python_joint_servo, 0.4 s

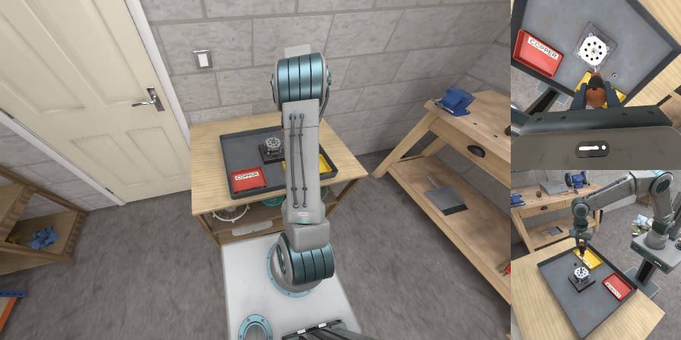R joints 2 35 -20 79 13 68 115, 623 -143 270, 0 1 -100, 66 -75 -1, 31. Torso joints 553. Base. Camera -3 135 756, 60 -13 -79, -21 -98 0
arm.servo_j([0.027, 0.619, -0.355, 1.379, 0.229, 1.186, 2.009])
arm.gripper.move(0.031)
torso.move(0.553)
base.move(0.000, 0.000, 0.000)

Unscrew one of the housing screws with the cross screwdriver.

arm.servo_j([0.020, 0.632, -0.364, 1.395, 0.239, 1.161, 2.052])
arm.gripper.move(0.000)
